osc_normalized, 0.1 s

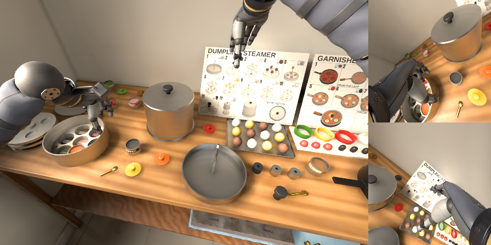R 631 -62 1194, 0 0 -100, 100 0 0, 96, tips 15 -12 123, 21 106 124, 4 106 125, -13 107 122, -28 104 102. L 482 315 1022, 0 1 -100, -100 -5 0, 45, tips 15 -6 124, 15 -87 125, 6 -44 74, -10 -40 66, -22 -39 59. Base. Head 8 43. Camera 132 12 1376, 73 11 -68, 15 -99 0

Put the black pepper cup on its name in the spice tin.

[0.000, 0.000, 0.000, 0.000, 0.000, 0.000, -1.00, 0.000, 0.000, 0.000, 0.000, 0.000, 0.000, 0.000, 0.000, 0.000, 0.000, 0.000, 0.000, 0.000, 0.000, 0.000, 0.020, -0.061, -0.032, 0.000, 0.000, 0.120, 0.07, 0.000, 0.000, 0.000, 0.000, 0.000, 0.000, 0.000, 0.000, 0.000, 0.000, 0.000, 0.000, 0.000, 0.000, 0.000, 0.000, 0.000, 0.000, 0.000, 0.000]
